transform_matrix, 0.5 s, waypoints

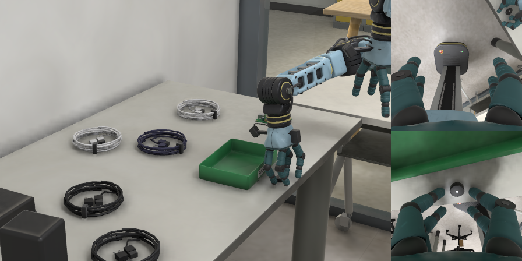R 456 -266 19, -12 17 -98, -80 -60 0, 37, tips 19 -26 131, 19 27 131, -19 27 131, -19 -27 131. L 342 -65 283, 0 0 -100, 0 -100 0, 112, tips 19 66 131, 19 -66 131, -19 -66 131, -19 66 131. Camera 1026 1110 743, -22 -90 -38, -97 23 1
right matrix: 0.583 -0.803 -0.124 0.456 -0.786 -0.596 0.166 -0.266 -0.207 0.001 -0.978 0.019; gripper: 0.037; thumb: 0.019 -0.026 0.131; index: 0.019 0.027 0.131; middle: -0.019 0.027 0.131; ring: -0.019 -0.027 0.131
left matrix: 1.000 0.001 -0.002 0.342 0.001 -1.000 0.002 -0.065 -0.002 -0.002 -1.000 0.283; gripper: 0.112; thumb: 0.019 0.066 0.131; index: 0.019 -0.066 0.131; middle: -0.019 -0.066 0.131; ring: -0.019 0.066 0.131

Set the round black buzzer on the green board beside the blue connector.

right matrix: 0.588 -0.800 -0.122 0.456 -0.783 -0.600 0.164 -0.266 -0.205 -0.001 -0.979 0.019; gripper: 0.004; thumb: 0.019 -0.009 0.127; index: 0.019 0.004 0.125; middle: -0.019 0.003 0.125; ring: -0.019 -0.004 0.125
left matrix: 1.000 0.000 -0.001 0.342 0.000 -1.000 0.001 -0.065 -0.001 -0.001 -1.000 0.283
